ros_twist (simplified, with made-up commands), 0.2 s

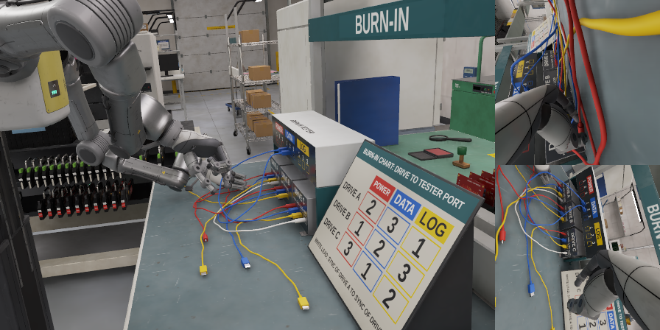R 512 -262 207, 35 -45 -82, 80 60 0, 15, tips 15 28 134, 17 72 136, 7 47 80, -11 44 71. L 635 269 11, 81 34 -48, -41 91 -5, 12, tips 15 -31 134, 17 -70 135, 6 -47 81, -11 -44 72. Base. Camera 458 -1206 523, 12 95 -28, 99 -15 -7

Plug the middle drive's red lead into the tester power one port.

right_twist: {linear: {x: 0.000, y: 0.000, z: 0.000}, angular: {x: 0.00, y: 0.00, z: 0.00}}
right_gripper: {position: 0.015}
right_thumb: {thumb_x: 0.000, thumb_y: 0.000, thumb_z: 0.000}
right_index: {index_x: 0.000, index_y: 0.000, index_z: 0.000}
right_middle: {middle_x: 0.000, middle_y: 0.000, middle_z: 0.000}
right_ring: {ring_x: 0.000, ring_y: 0.000, ring_z: 0.000}
left_twist: {linear: {x: 0.000, y: 0.000, z: 0.000}, angular: {x: 0.00, y: 0.00, z: 0.00}}
left_gripper: {position: 0.007}
left_thumb: {thumb_x: 0.003, thumb_y: -0.021, thumb_z: -0.001}
left_index: {index_x: 0.001, index_y: 0.017, index_z: 0.000}
left_middle: {middle_x: 0.000, middle_y: 0.000, middle_z: 0.000}
left_ring: {ring_x: 0.000, ring_y: 0.000, ring_z: 0.000}
cmd_vel: {linear: {x: 0.000, y: 0.000}, angular: {z: 0.00}}
